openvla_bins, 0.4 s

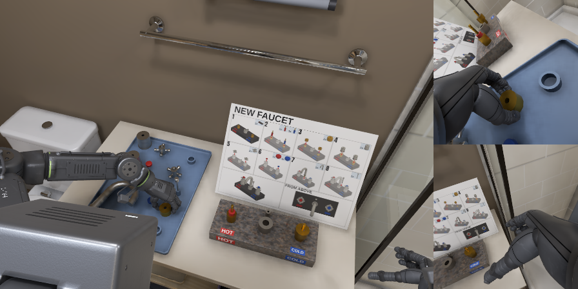R 338 236 641, -53 5 85, 80 -28 52, 81, tips 13 -10 103, 18 89 104, 3 90 105, -11 90 102, -24 88 86. L -156 198 1001, -1 69 73, -99 -9 8, 35, tips 13 -13 105, 20 -61 106, 5 -59 105, -8 -34 56, -18 -33 50. Base. Camera 885, 1 -69 -72

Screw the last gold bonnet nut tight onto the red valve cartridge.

128 128 128 128 128 128 255 128 128 128 128 128 128 128 128 128 128 128 128 128 128 128 129 120 120 128 127 127 55 128 122 126 127 131 126 128 132 126 128 128 125 129 128 126 128 128 128
